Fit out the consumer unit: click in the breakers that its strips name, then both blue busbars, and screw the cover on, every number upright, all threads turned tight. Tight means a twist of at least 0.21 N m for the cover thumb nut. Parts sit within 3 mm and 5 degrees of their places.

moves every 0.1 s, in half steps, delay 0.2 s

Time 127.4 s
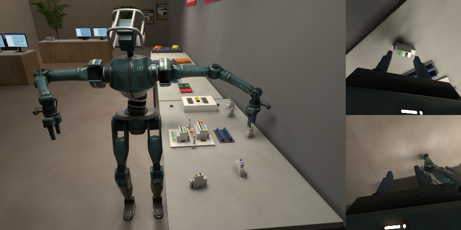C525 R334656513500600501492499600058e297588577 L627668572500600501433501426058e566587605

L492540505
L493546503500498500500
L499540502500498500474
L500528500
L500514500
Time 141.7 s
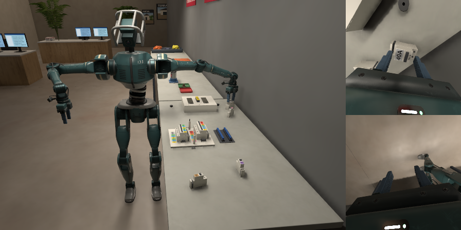C525 R329656562500600501491499600058e291588625 L621675690499600501578500563058e550596681

L500510500e501516498
L500504500e500512500
Le499508502
hold
hold
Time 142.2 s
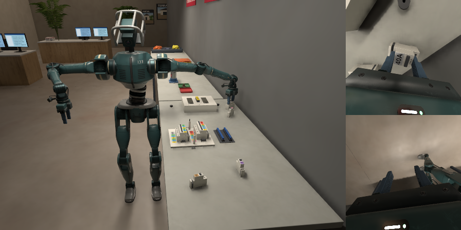C525 R328656562500600501491499600058e291588625 L621678690500600502578499563043e550600679

L500480500
L498452499
L488418493499504502500
L477398484499512502500
L459404463500524500500
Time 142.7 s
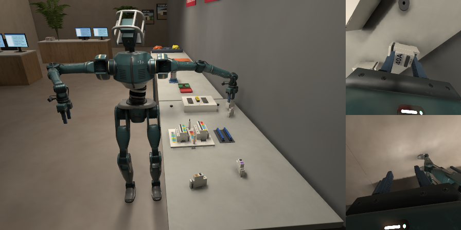C525 R329656562500600501491499600058e291588625 L620668689500600502578499562043e549592685

L443422444500534500500
L426450426499544502500e454448547
L413474413499552502500
L405490403497558501500
L405498403499558502500
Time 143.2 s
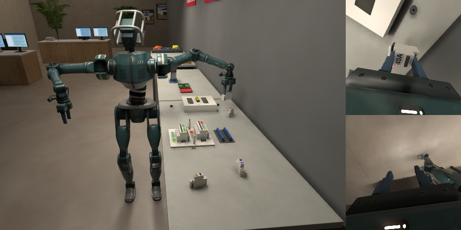C525 R329656562500600501491499600058e291588625 L604650673500600502595499533043e537574697

L405500403499558502500e484486511
L403502402499560502500e492494505
L407500400499564502500e502494497
L408500398500568500500e517500484
L411500396500574500500
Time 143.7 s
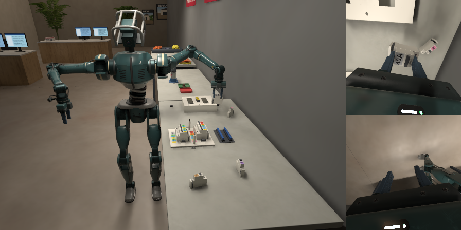C525 R329656562500600501491499600058e291589625 L581650650501600502599500484043e533569700

L415498394499578502500
L422498393499584502500
L429498390499594502500e556524436
L439500394500598500500e557532427
L444498400498600499500e552534424
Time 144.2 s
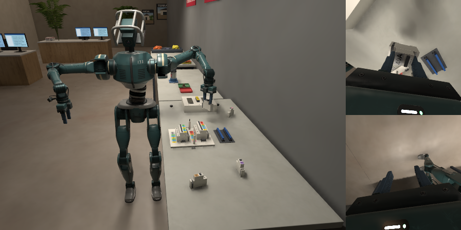C525 R328656562500600501491499600058e291588625 L558650619501600502555501416043e545571687

L444498409498600499500
L438498414499600502500
L430500426500600500500
L422498433500602500500
L413498444500602500500
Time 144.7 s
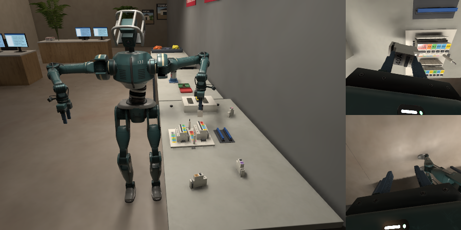C525 R329656562500600501491499600058e291588625 L542650595501600501466501406043e557580666

L407498449499602502500
L407498457499598502500
L410498459500594500500
L430508469500572500500
L456518480499544502500
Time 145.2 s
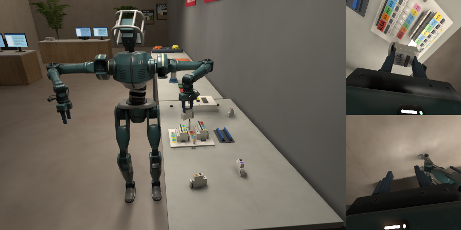C525 R329656562500600501491499600058e291588625 L518650581501600500404501471043e560589642

L479518492499522502500
hold
hold
hold
L501510498503498499500
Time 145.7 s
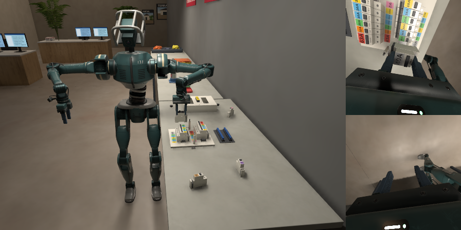C525 R329656562500600501491499600058e291588625 L511654579500600500400500492043e559592636

L501522498
L501540498
L498552499
L499550497
L499538497e500504493
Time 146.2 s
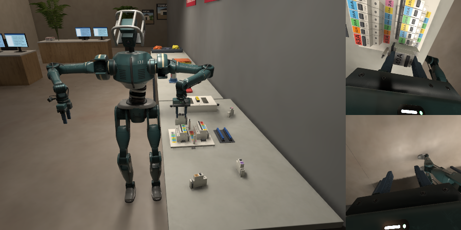C525 R329656562500600501491499600058e291588625 L512662578500600501400500491043e559595634

L501526498
L501516498
L500508500
hold
hold
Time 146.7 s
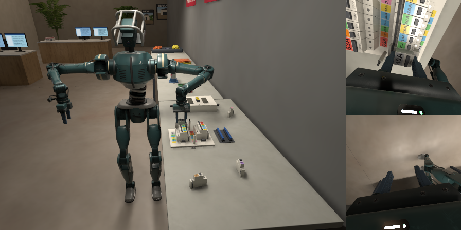C525 R329656562500600501491499600058e291588625 L512668578500600501400501491043e559596632

L500500500
L499504497
L501516498
L500528500
L500532500500498500500
L500532500
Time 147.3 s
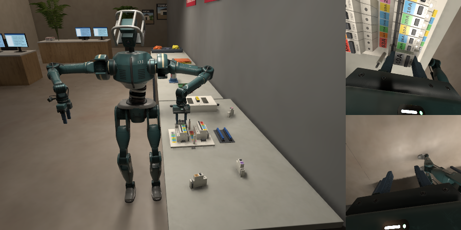C525 R328656562500600501491499600058e291588625 L512672578500600501400501491043e558597632

L500530500
L500536500
L500538500
L500532500
L500516500
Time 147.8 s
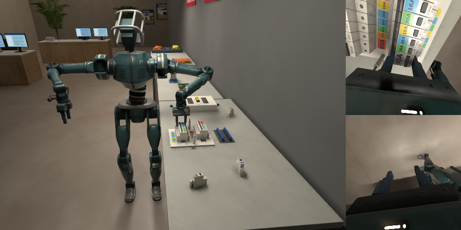C525 R328656562500600501491499600058e291588625 L512674578501600501400501490043e558598631

L500498500
L500494500
hold
hold
hold
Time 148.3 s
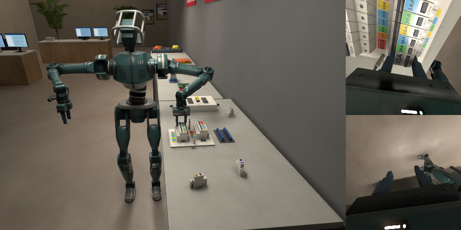C525 R328656562500600501491499600058e291589625 L512674578501600501400501490043e558598632

L498494499502502501515
hold
hold
hold
L502498501
L502478501
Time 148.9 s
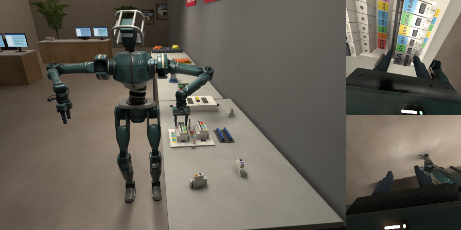C525 R328656562500600501491499600058e291588625 L512674578500600501400500491058e558598631

L504458505500498500500
L527448521500492500500
L556452539500488500500
L580470557500482500500
L593490567500480500500
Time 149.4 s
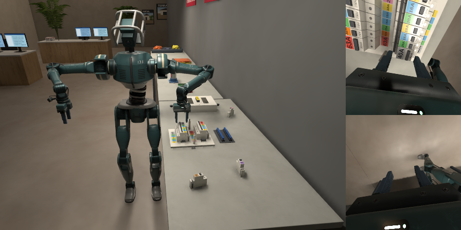C525 R328656562500600501491499600058e291588625 L514666580500600501401500489058e559594636

L601500572500478500500e487444609
L601502572500478500500e478450597
L603502573500476500500e472454591
L602502575501478498500e470460575
L603502573501478498500e470466568
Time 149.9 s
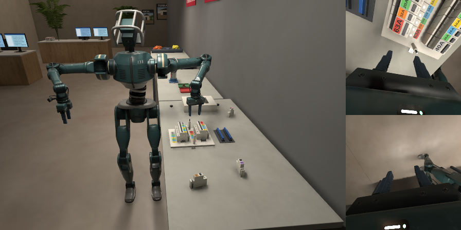C525 R329656562500600501491499600058e291588625 L541662599500600501405500469058e556577667

L601500572500478500500
L603500573500476500500
L600502571501478498500
L601502572501478498500e485496524
L601500572498478499500e489506521
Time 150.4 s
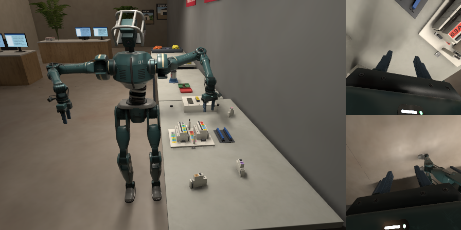C525 R328656562500600501491499600058e291589625 L568662619500600501414500449058e549570681

L601500572498478499500e493508515
L603500573501478498500e502516504
L600502571501478498500
L597502567501478498500
L587506561501480498500
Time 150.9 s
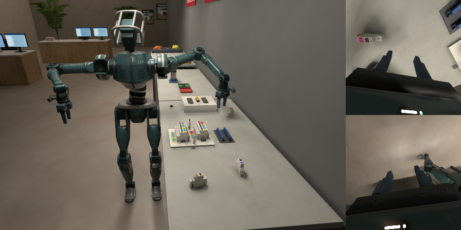C525 R328656562500600501491499600058e291588625 L595662638500600500426500433058e548573684

L573512550501484498500
L547522531501490498500
L521528515
L509522505
hold
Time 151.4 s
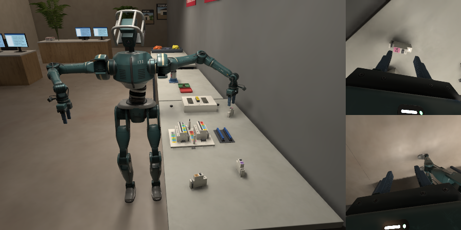C525 R329656562500600501491499600058e291588625 L613666651500600501436501423058e552579678

hold
L498500499500498500500
hold
L500500500
L500502500
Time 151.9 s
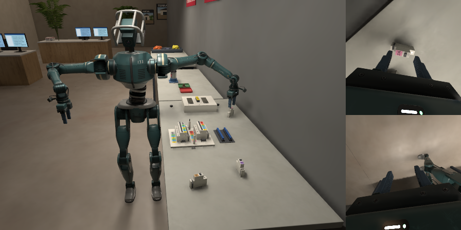C525 R328656562500600501491499600058e291588625 L613668652501600501436501423058e552579678

L502520501e501514498
L502538501
L502544501
L502540501500498500474
L500526500
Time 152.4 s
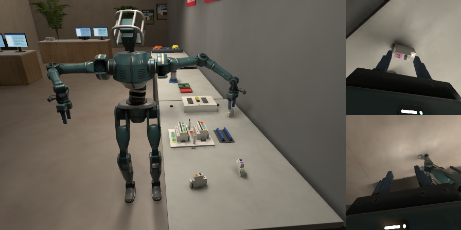C525 R329656562500600501491499600058e291588625 L614673652501600501437501422058e553582677

L500512500
L500504500
hold
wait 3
L500480500
L499456497
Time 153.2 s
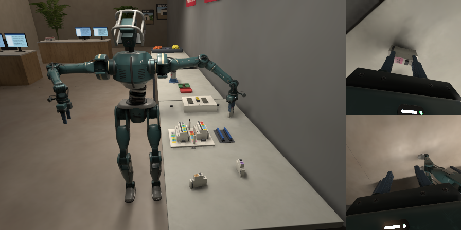C525 R328656562500600501491499600058e291588625 L614678652500600501438501422043e554584674

L492426490500502500500
L481408477500506500500
L466410453500512500500e480462528
L451428427499518502500e485470517
L439456408499520502500e497484501
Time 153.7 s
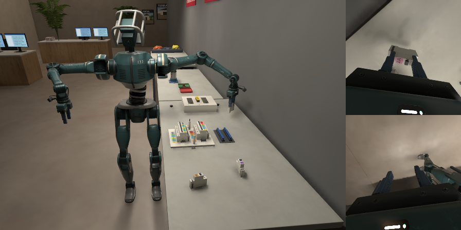C525 R329656562500600501491499600058e291588625 L612664649501600501436501423043e551577679

L433480400500522500500
L430494396500524500500
L430500396499524502500
L429500395499524502500
L430500396500524500500
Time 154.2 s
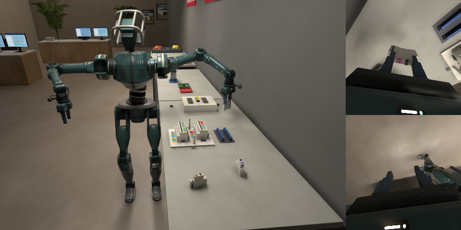C525 R329656562500600501491499600058e291588625 L594653623501600501421501439043e552573676

L429498395500524500500e523528451
L429498395500524500500
L431498394499524502500
L432500397499522502500
L430498396500524500500
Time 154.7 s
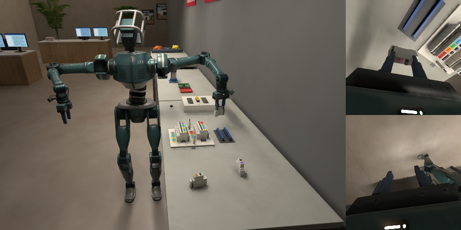C525 R329656562500600501491499600058e291588625 L576653594501600501409501458043e558580662

L429498398500524500500
L430498396500524500500
L432498397498522499500
L439498408498520499500
L449498424500518500500
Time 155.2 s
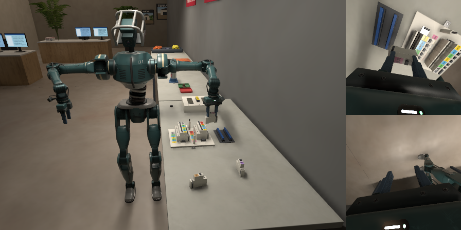C525 R329656562500600501491499600058e291588625 L557653567501600501402501478043e560591638

L460500443500514500500
L475502461500508500500
L488502481499504502500
L496500495
hold
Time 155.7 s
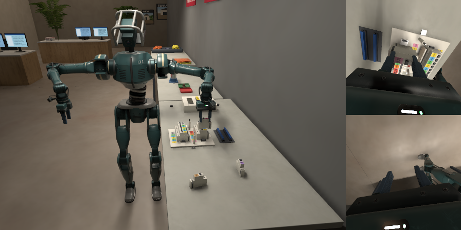C525 R328656562500600501491499600058e291588625 L547654550501600501400501491043e556597623

hold
hold
hold
L502510501
L502524504
L502542504
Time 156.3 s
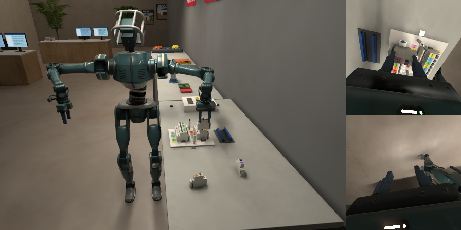C525 R329656562500600501491499600058e291588625 L546654550500600501400501491043e556597624

L501552503
L499550502e498508496
L501542503e499502497
L501528503
L499516502
